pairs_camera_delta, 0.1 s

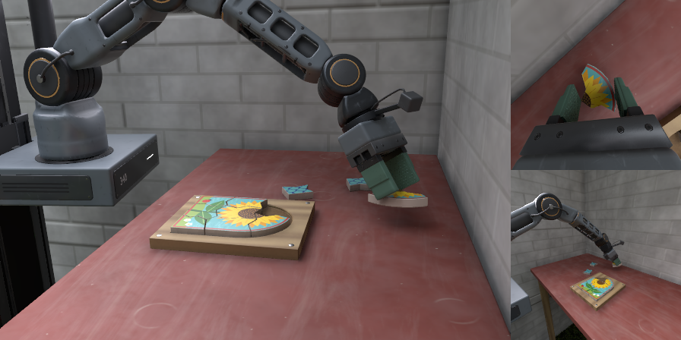R 220 22 773, 43 89 -18, -70 20 -68, 56. Camera 1176, -3 -96 -29

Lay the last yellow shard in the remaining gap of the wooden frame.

position x=-12 y=-7 z=+0 rotation rx=-4.5 ry=-7.5 rz=-2.5 grip=-10
